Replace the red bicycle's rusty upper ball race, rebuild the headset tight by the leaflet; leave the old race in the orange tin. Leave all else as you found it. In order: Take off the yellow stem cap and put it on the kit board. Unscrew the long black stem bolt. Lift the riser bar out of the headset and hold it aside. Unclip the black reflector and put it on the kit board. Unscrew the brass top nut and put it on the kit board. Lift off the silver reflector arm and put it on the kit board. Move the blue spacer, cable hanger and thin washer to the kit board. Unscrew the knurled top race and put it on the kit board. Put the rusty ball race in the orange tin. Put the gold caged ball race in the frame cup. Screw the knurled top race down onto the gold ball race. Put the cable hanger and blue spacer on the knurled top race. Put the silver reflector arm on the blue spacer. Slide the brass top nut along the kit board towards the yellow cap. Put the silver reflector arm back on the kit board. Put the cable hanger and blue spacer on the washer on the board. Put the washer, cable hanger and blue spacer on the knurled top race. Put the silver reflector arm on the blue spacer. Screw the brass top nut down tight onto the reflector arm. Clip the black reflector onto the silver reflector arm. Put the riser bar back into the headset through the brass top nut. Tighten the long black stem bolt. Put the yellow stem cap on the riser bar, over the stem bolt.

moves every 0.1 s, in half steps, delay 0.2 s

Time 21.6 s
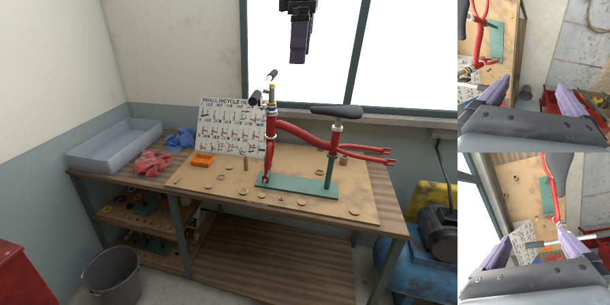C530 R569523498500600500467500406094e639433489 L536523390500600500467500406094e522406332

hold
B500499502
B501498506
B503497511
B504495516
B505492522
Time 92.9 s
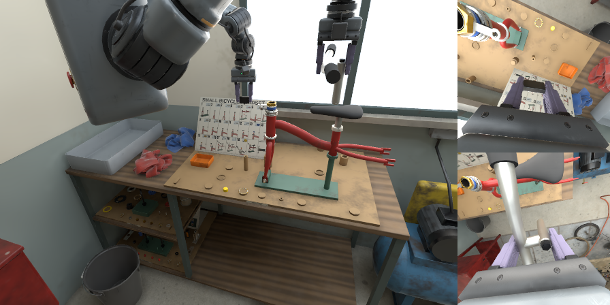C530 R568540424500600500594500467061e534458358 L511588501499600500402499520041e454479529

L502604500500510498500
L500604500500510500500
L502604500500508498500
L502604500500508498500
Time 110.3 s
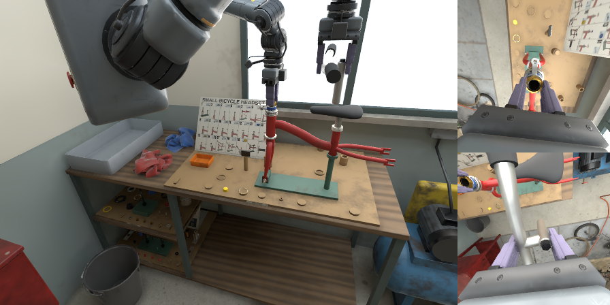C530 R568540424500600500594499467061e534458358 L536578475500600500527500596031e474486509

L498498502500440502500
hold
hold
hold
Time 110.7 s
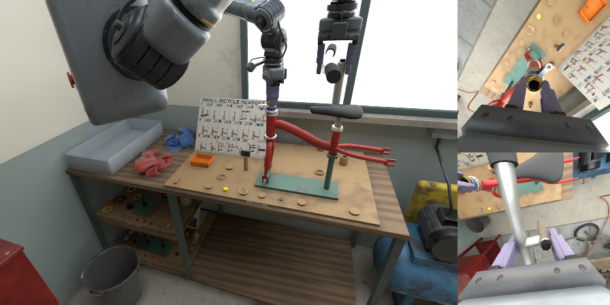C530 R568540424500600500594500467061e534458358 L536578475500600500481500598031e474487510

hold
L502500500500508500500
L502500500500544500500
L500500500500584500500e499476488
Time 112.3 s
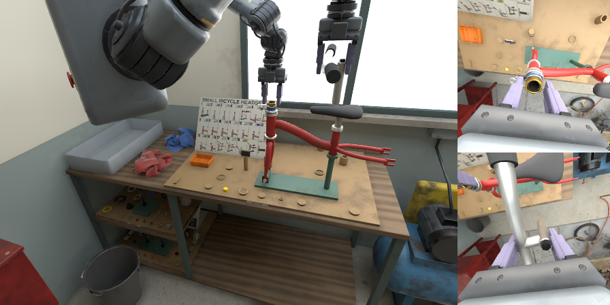C530 R568540424500600500594500467061e534458358 L536578476500600500583500445043e472472500

L502498500500606500500e500500500
L502498500500606500500e500502502
L500500500500606500500
L500500500500606500500e498496498
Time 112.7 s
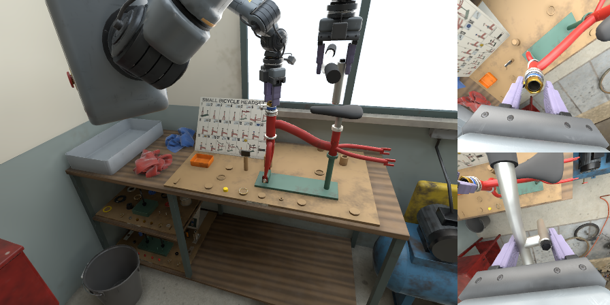C530 R568540424500600500594500467061e534458358 L536577476500600500518500402043e472472500

L500500500498606500500e500504504
L502500500498604500500e500506506
L502500500500606500500e500498498
L500500500500606500500e500496496
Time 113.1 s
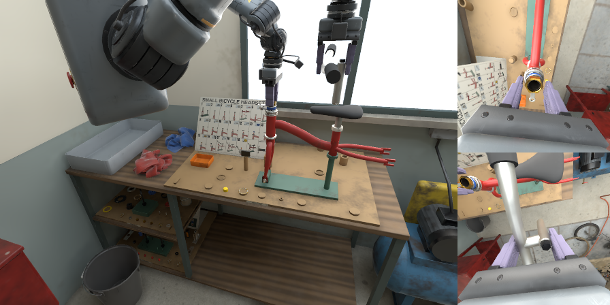C530 R568540424500600500594500467061e534458358 L536578476500600500441500419043e472472500

L500500500500606500500e500500500
L500500500500606500500e500502502
L502498500500606500500e500500500
L502498500500598500500
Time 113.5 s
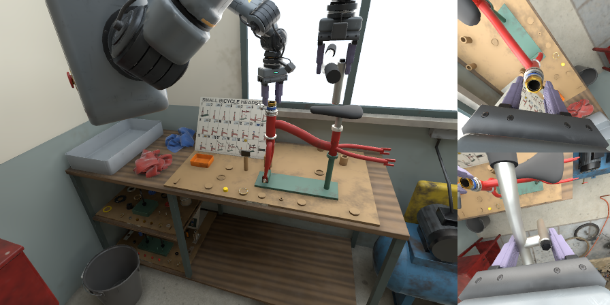C530 R568540424500600500594500467061e534458358 L536578476500600500401500486043e472472500

L500500500500560500500
L500500500500522500500
hold
L502500500500500500460
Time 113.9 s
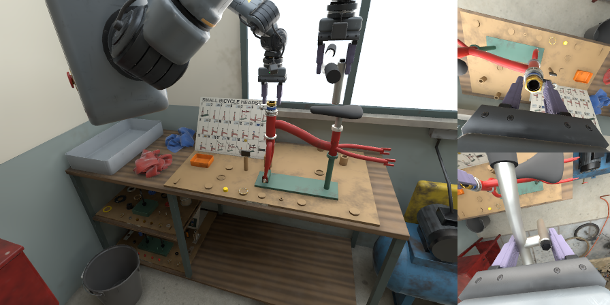C530 R568540424500600500594500467061e534458358 L536578476500600500406500533043e472470499

L500500500500500500460
L500500500500500500460
L500500500500498500463
hold
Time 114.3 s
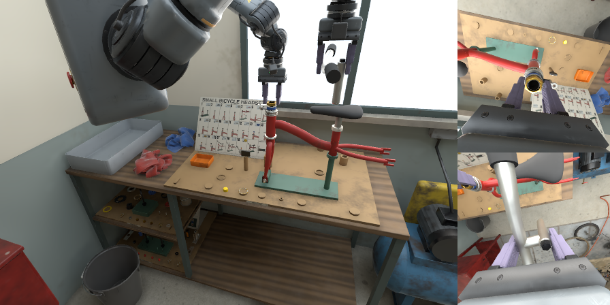C530 R568540424500600500594500467061e534458358 L536578476500600500406500534032e472470499

hold
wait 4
L500500500500486500500
L500500500500466500500
L500500500500436500500
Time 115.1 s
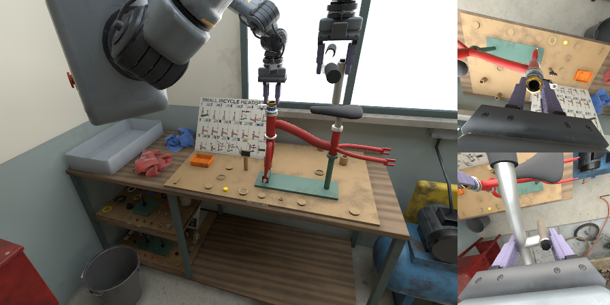C530 R568540424500600500594500467061e534458358 L536578476500600500405500532031e472471499

L500500500500410500500
L502500500500398500500
L502500500500396500500
L502498500500398500500
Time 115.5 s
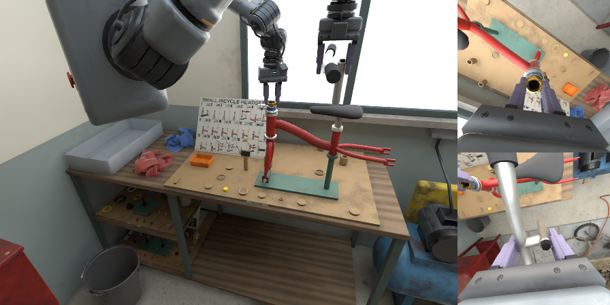C530 R568540424500600500594500467061e534458358 L536578476500600500402500478031e472475503

L502498500500398500500
L502498500500396500500
L502498500500396500500
L504498502500398500500
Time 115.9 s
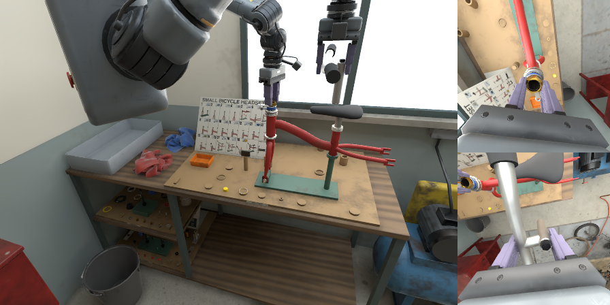C530 R568540424500600500594500467061e534458358 L535578475500600500446500416031e473482507

L504498502500398500500e502516508
L504498502500396500500e500502502
L504498502500396500500e500502500
L504498502500396500500e500500500
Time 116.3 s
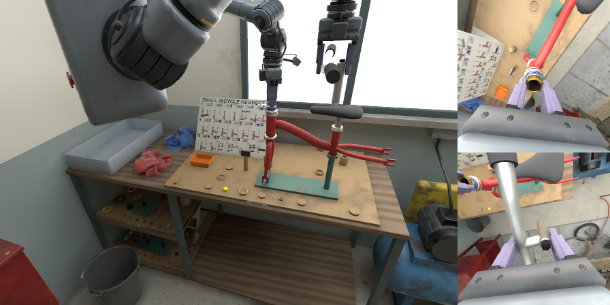C530 R568540424500600500594500467061e534458358 L535577475500600500521500402031e474485509

L504498502500396500500e500496498
L502498504500398500500e500498500
L502498504500398500500e498500502
L502498504500398500500e500500500
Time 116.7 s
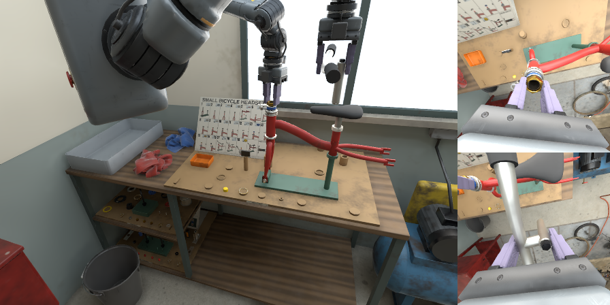C530 R568540424500600500594500467061e534458358 L536577475500600500585500447031e474485509

L502498504500396500500e500496498
L502498504500396500500e500500500
L502498504500396500500e500498500
L500498504500398500500e500498500
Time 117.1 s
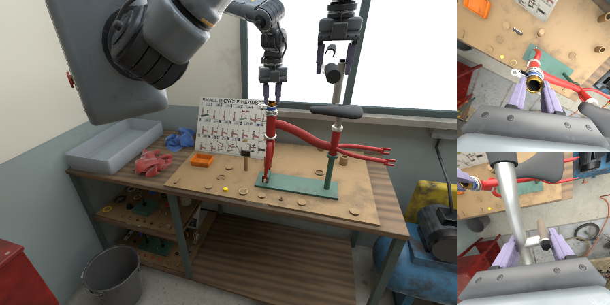C530 R568540424500600500594500467061e534458358 L536577475500600500598500522031e474486509

L500498504500398500500e500496498
L500498504500396500500e500500500
L500498504500396500500e500500500
L500498504500396500500e500502502
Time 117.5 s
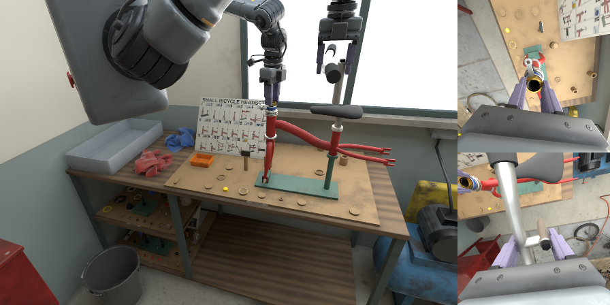C530 R568540424500600500594500467061e534458358 L536577475500600500554500584031e473485509

L500498502500404500512e502500498
L500498502500440500500
hold
hold
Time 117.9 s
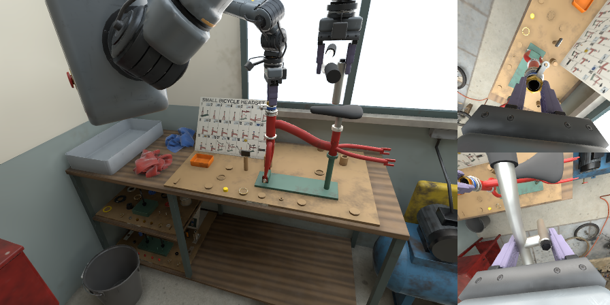C530 R568540424500600500594500467061e534458358 L536577475500600500485500599031e473486509

hold
hold
L500500500500508500500
L500500500500544500500e500484490
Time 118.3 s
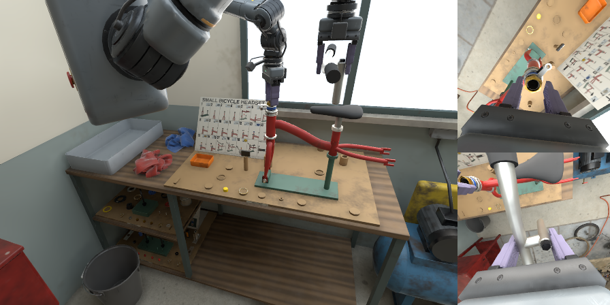C530 R568540424500600500594500467061e534458358 L536577476500600500481500598043e473486510

L500500500500584500500
L502500500500602500500
L500500500500606500500e499472482
L500500500500606500500
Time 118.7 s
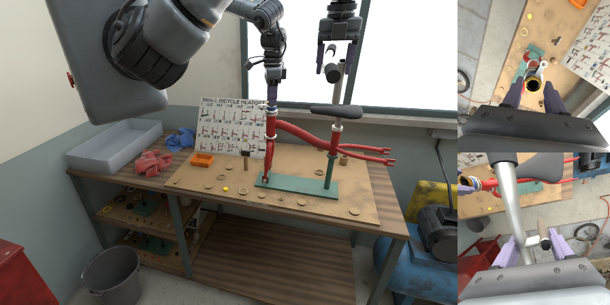C530 R568540424500600500594500467061e534458358 L536577476500600500524500597043e473482508

L500498500500606500500
L502500500500606500500e497470478
L502500500500606500500
L500498500500606500500
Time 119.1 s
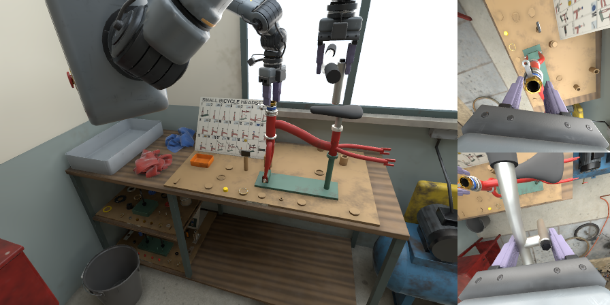C530 R568540424500600500594500467061e534458358 L536577476500600500587500550043e472475503

L500500500500606500500e496486490
L500500500500606500500e498498500
L500500500500604500500
L502500500500606498500e498496498
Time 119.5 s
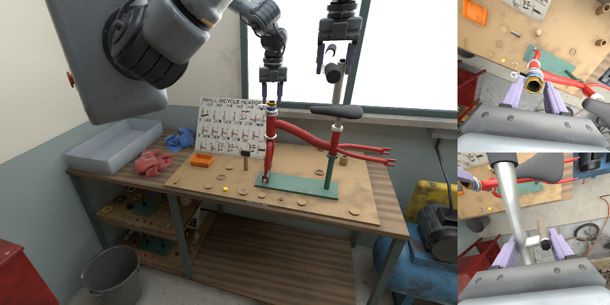C530 R568540424500600500594500467061e534458358 L536577476500600500596500472043e472472500

L502500500500606498500e500504506
L500500500500606500500e502506506
L502498500500606500500
L502498500500604500500e500498498
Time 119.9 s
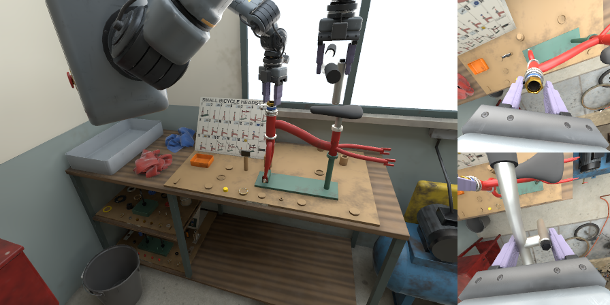C530 R568540424500600500594500467061e534458358 L536577476500600500546500411043e472472500

L500500500500606500500e500504504
L500500500500606500500e500502502
L500500500500606500500e500500500
L502500500500606500500e500502502
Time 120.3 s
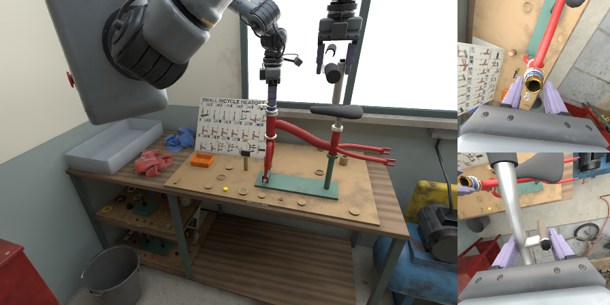C530 R568540424500600500594500467061e534458358 L536577476500600500468500405043e472472500

L500500500500606500500e500498498
L500498500500606500500e500496496
L500500500500606500500e500500500
L502500500500606500500e500504502
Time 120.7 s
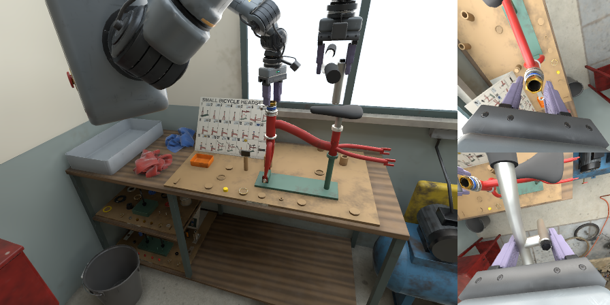C530 R568540424500600500594500467061e534458358 L536577476500600500409500458043e472471500

L502500500500598500500e500500498
L500500500500560500500
L500500500500522500500
hold
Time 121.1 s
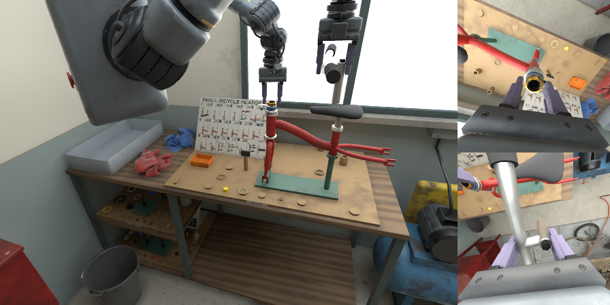C530 R568540424500600500594500467061e534458358 L536577476500600500404500529043e472471500

L502498500500498500460
L500498500500498500460
L500500500500500500460
hold
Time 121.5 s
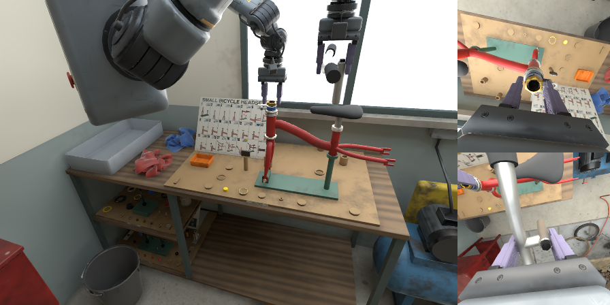C530 R568540424500600500594500467061e534458358 L536577476500600500406500533043e472471499

L502500500500500500464
hold
hold
hold
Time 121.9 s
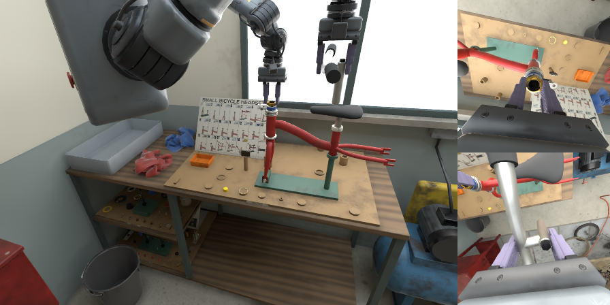C530 R568540424500600500594500467061e534458358 L536577476500600500406500533031e472471499

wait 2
L500500500500484500500
L500500500500464500500
L500500500500436500500
L502500500500410500500
L502500500500400500500
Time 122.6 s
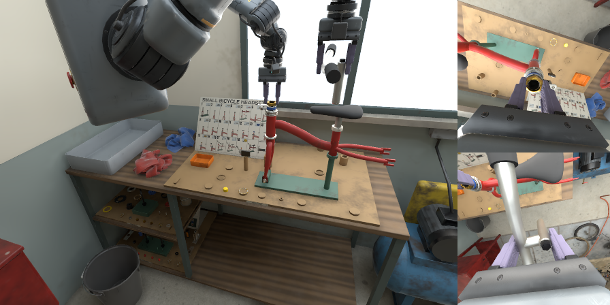C530 R568540424500600500594500467061e534458358 L536577476500600500401500515031e472473501

L502500500500398500500
L502500500500398500500
L502500500500396500500
L502500500500396500500
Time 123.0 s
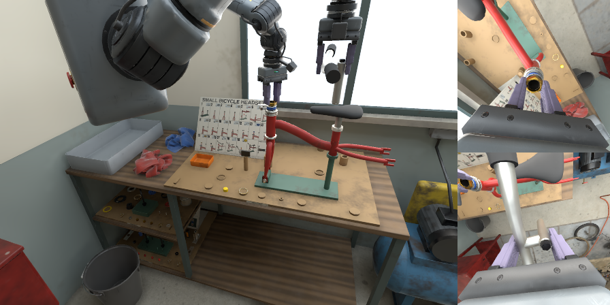C530 R568540424500600500594500467061e534458358 L536577476500600500418500443031e473479506

L502500502500396500500
L502500502500396500500
L504500502500396500500e502506502
L504500502500398500500
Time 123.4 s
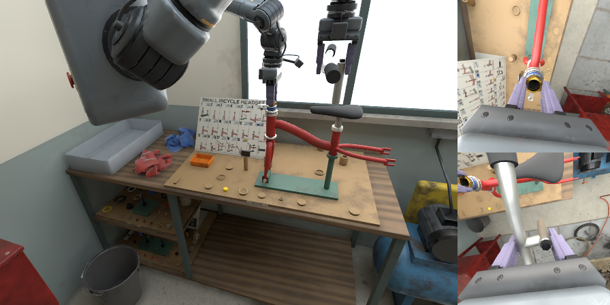C530 R568540424500600500594500467061e534458358 L535577475500600500483500401031e473485509

L504500502500398500500e500498498
L504500502500396500500e498496500
L502500504500396500500e498496500
L502500504502398500500e500504502
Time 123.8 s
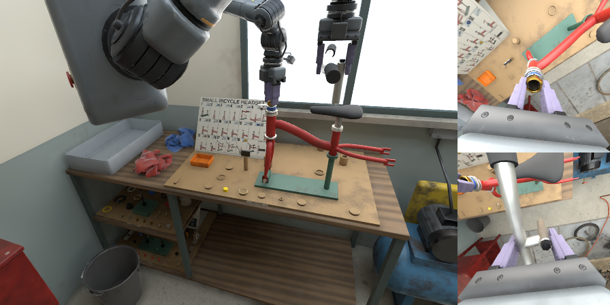C530 R568541424500600500594500467061e534458358 L535577475500600500557500418031e474485509

L502500504502398500500e500500500
L502498504500396500500e498494500
L502498504502396500500e500498498
L502498504502396500500e500498498
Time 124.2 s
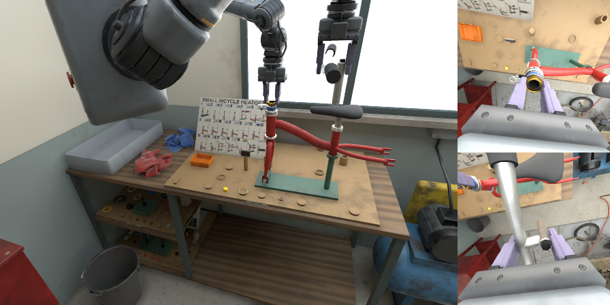C530 R568540424500600500594500467061e534458358 L536577475500600499598500482031e473485509

L502498504502396500500e500500500
L502498504502398500500e500494496
L500498504500398500500e500500500
L500498504500396500500e500496498
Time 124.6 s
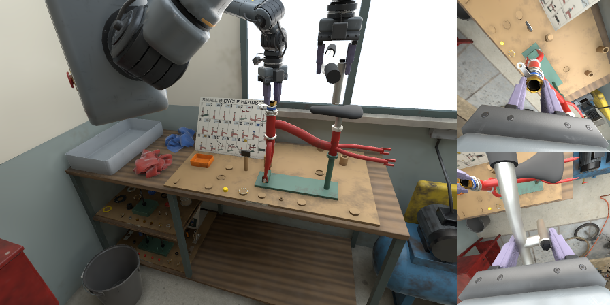C530 R568540424500600500594500467061e534458358 L536577475500600500582500557031e473485509

L500498504500396500500e500498500
L500498504500398500500e500498500
L500498502500404502512
L500498502500440502500
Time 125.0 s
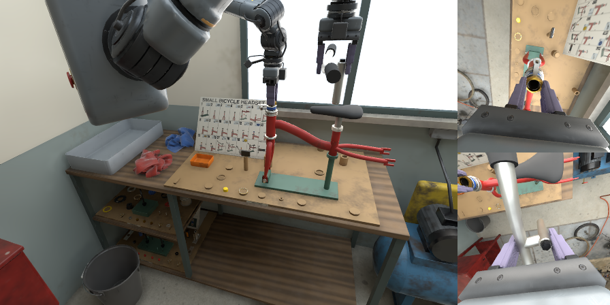C530 R568540424500600500594499467061e534458358 L536577475500600500518500598031e473485509

L500498502500480500500
hold
L500500502500500500500
hold
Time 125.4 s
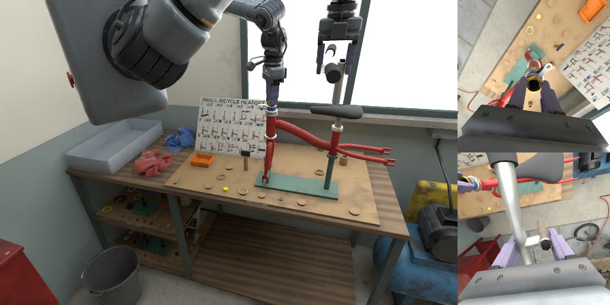C530 R568540424500600500594500467061e534458358 L536577476500600500482500598043e473487510

L500500498500508500500
L500500498500544500500e500482490
L500500500500584500500
L500498500500604500500
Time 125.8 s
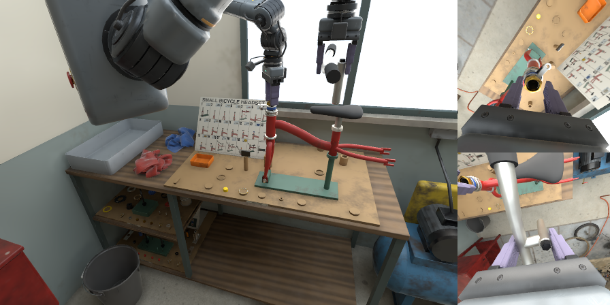C530 R568540424500600500594500467061e534458358 L536577476500600500488500599043e473485509

L500500500500606500500e499472482
L502500500500606500500
L502500500500606500500
L500500500500606500500e497472480
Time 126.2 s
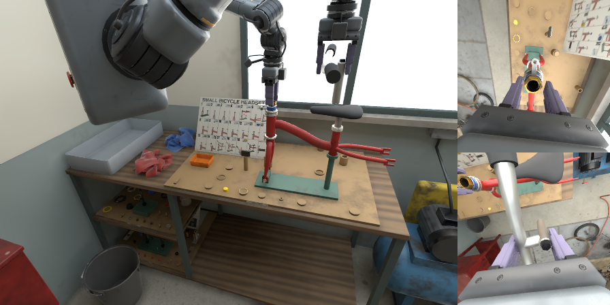C530 R568540424500600500594500467061e534458358 L536577476500600500561500580043e473479506

L500498500500606500500
L500498500500606500500
L502500500500606500500
L502500500500604500500e498490490
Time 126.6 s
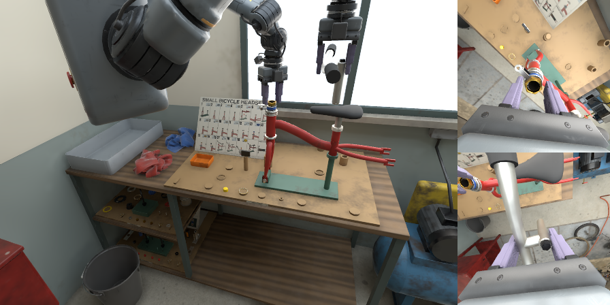C530 R568540424500600500594500467061e534458358 L536577476500600500599500511043e472473502

L500500500500604500500e498498500
L500500500500606500500e498498502
L500500500500606500500e498496500
L502500500500606500500e498498502
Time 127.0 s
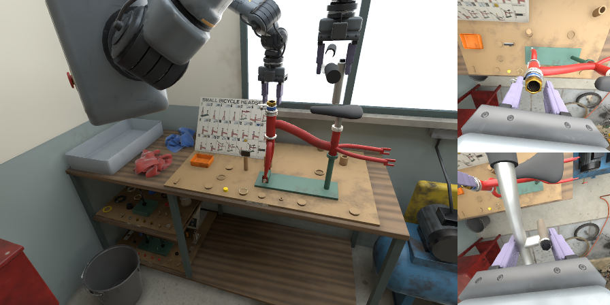C530 R568540424500600500594500467061e534458358 L536577476500600500577500437043e472472500

L502500500500606500500e500502504
L502500500500606500500
L500500500500606500500e498496498
L500500500498606500500e498504506
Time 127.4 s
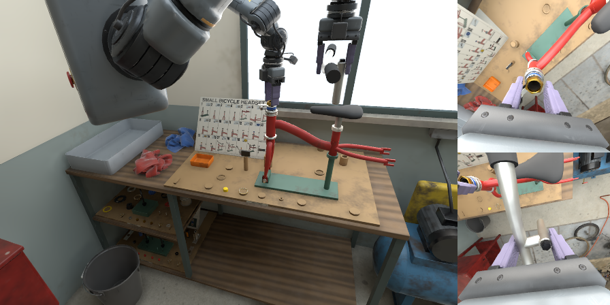C530 R568540424500600500594499467061e534458358 L536577476500600500507500400043e472471499

L500500500498606500500e500506506
L502498500500606500500e500500502
L502500500500606500500e500498498
L500500500500606500500e500500498
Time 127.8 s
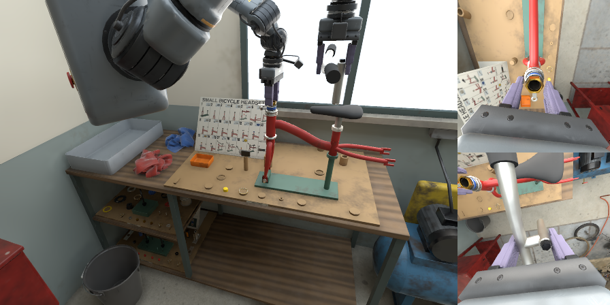C530 R568540424500600500594500467061e534458358 L536577476500600500433500426043e472472500

L500500500500606500500e500498498
L502500500500604500500e500498498
L502500500500598500500
L500500500500562500500
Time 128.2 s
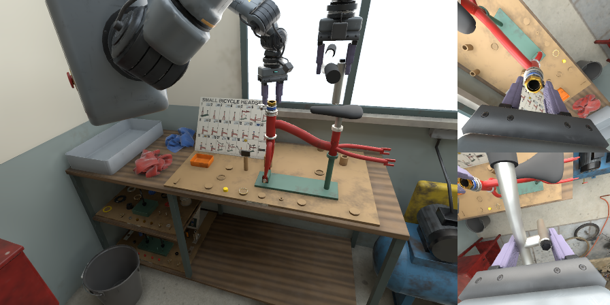C530 R568540424500600500594500467061e534458358 L536577476500600500400500497043e472471500

hold
hold
L500500500500500500460
L500500500500500500460
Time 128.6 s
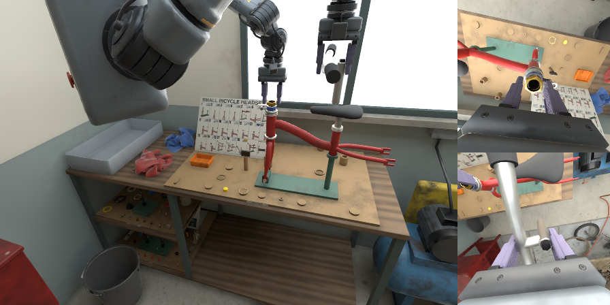C530 R568540424500600500594500467061e534458358 L536577476500600500406500533043e472470498

L502500500500500500460
L502500500500500500463
hold
hold
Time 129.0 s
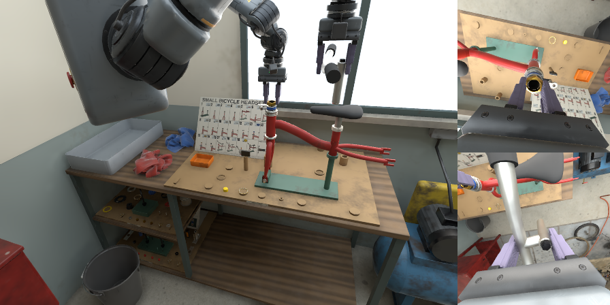C530 R568540424500600500594500467061e534458358 L536577476500600500406500533031e472470498

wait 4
L500500500500484500500
L500500500500464500500
L500500500500434500500
L500500500500408500500
L502500500500396500500
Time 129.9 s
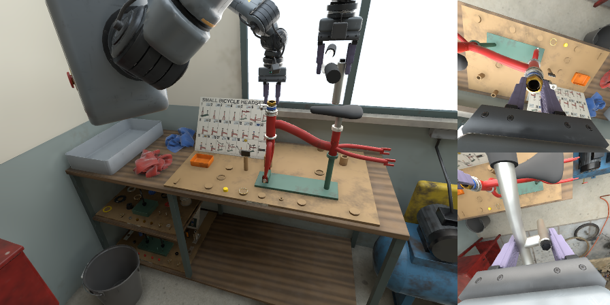C530 R568540424500600500594500467061e534458358 L536577476500600500401500515031e472472500

L502500500500392500500
L502500500500392500500
L502500500500394500500
L502500500500394500500
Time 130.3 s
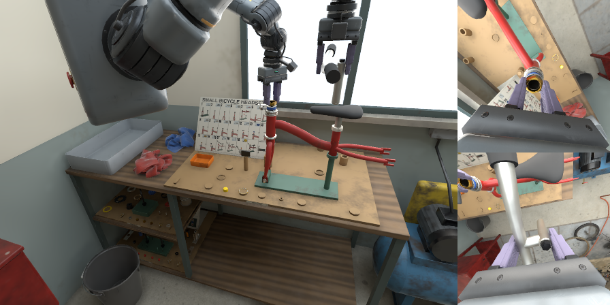C530 R568540424500600500594500467061e534458358 L535577476500600500420500440031e473478505

L504500500500394500500
L504500502500394500500
L504500502500392500500e502512506
L504500502500392500500e500502502
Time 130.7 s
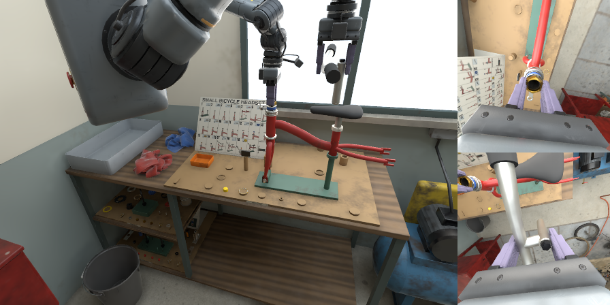C530 R568540424500600500594500467061e534458358 L535577475500600500488500401031e473485509

L504500502500394500500e500500500
L504500504500394500500e502506500
L504498504500392500500e500498498
L504498504502392500500e500498498
